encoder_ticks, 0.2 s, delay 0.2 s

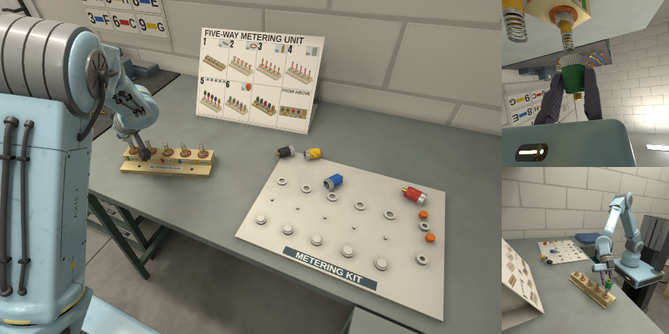R joints -3 32 25 108 53 33 -119, 532 310 121, 14 71 -69, -98 18 -1, 28. Torso joints 445. Base. Camera 118 -313 599, 63 33 -70, 42 -91 -5
2013,2410,2330,3282,2646,2426,698,28,445,0,0,2048

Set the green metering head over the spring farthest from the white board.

2013,2418,2327,3283,2642,2422,698,20,445,0,0,2048
